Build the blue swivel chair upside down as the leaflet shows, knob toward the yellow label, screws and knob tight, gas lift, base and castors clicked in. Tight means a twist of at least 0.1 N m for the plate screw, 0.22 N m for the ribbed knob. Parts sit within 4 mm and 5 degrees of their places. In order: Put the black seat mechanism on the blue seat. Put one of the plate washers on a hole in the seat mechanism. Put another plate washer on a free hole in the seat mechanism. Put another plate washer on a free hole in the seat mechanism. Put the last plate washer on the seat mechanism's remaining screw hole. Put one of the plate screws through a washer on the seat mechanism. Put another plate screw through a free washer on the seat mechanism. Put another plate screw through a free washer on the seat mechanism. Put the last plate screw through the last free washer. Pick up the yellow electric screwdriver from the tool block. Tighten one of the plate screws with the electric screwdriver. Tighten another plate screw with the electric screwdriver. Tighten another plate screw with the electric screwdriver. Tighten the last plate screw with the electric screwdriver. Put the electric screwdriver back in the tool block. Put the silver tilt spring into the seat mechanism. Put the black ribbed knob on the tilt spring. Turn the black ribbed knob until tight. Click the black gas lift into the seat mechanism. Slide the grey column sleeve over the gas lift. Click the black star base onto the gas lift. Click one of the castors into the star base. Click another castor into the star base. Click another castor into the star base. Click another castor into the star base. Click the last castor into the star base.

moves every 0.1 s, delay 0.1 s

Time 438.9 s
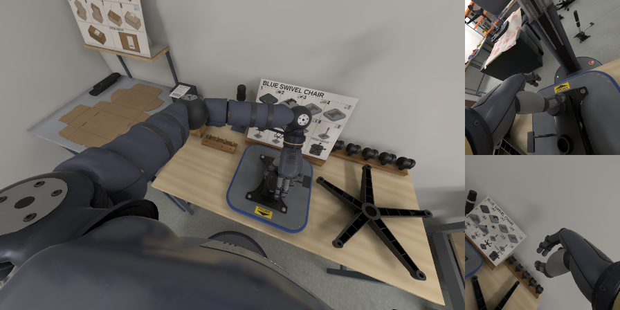C557 R632549304501594534501466594017t515531624i523562625m506563625r490540566l479539560e636550195 L543630308501600500511500599061t568453613i526376614m506378623r488449605l479459581e472574331 E521557

Lt483470480i501492492m499490491r499451482l487443486
Lt490492496i499500500m500498497r500487491l498479487
Lt496506506i493522517m499520512r501505504
Lt493521513i490555529m499567517r502545516l502517511
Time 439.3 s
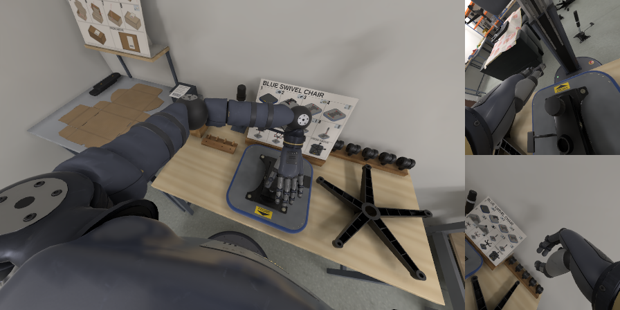C557 R632549304501594534501466594017t515531624i523562625m506563625r490540566l479539560e636550195 L543630308501600500511500599029t561399576i526359600m504351607r483362604l459381589e472574331 E521557

Lt482534511i493579521m501596485r505586496l511560510
Lt470542501i498565507m503577457r506584459l517576481
Lt471537493i500536498m502535457r505547447l514556462
Lt483521494i500510498m501507480l509519463
